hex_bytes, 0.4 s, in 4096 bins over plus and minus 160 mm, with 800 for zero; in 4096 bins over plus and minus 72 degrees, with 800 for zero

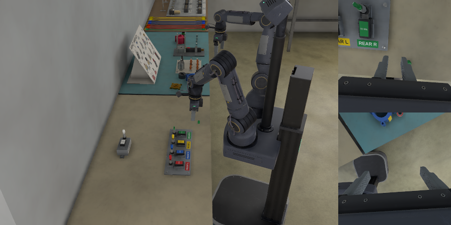R 290 931 2037, 0 100 0, 43 0 90, 110. L 98 1098 1552, -6 100 0, 8 0 100, 27. Base. Camera 1177, -2 57 82, 100 3 0

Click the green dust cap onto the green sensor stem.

7FF8068028008008000006A2A0E9048057AA7FFC0D800800800
